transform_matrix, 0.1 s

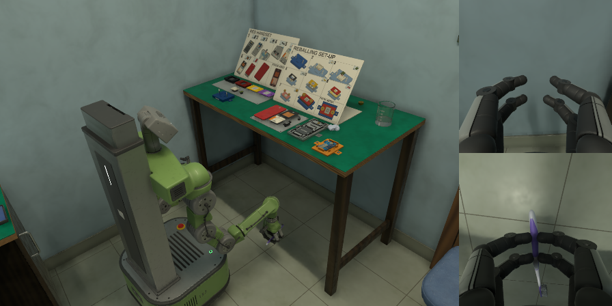R 467 -247 173, 1 0 -100, -7 100 0, 5, tips 18 -11 129, 18 10 130, -18 10 130, -18 -11 130. L 404 490 376, 4 100 -8, 98 -5 -16, 36, tips 18 30 146, 18 -22 145, -18 -22 145, -18 22 145. Base. Camera -503 -1120 1585, 54 65 -54, 73 -68 -8
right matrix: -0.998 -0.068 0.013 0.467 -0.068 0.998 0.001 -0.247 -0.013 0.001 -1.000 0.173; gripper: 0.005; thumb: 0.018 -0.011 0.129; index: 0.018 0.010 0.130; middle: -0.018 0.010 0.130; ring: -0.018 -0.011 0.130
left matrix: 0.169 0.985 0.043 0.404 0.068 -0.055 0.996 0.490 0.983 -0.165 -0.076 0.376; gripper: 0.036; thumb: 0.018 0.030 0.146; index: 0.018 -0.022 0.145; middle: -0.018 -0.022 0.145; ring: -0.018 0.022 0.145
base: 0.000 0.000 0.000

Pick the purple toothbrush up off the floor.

right matrix: -0.928 -0.373 0.002 0.464 -0.373 0.928 0.003 -0.239 -0.003 0.002 -1.000 0.191; gripper: 0.000; thumb: 0.018 -0.009 0.128; index: 0.018 0.004 0.126; middle: -0.018 0.002 0.125; ring: -0.018 -0.002 0.125
left matrix: 0.313 0.929 0.199 0.434 -0.246 -0.123 0.961 0.468 0.917 -0.350 0.190 0.419; gripper: 0.025; thumb: 0.018 0.019 0.144; index: 0.018 -0.012 0.142; middle: -0.018 -0.012 0.142; ring: -0.018 0.012 0.142
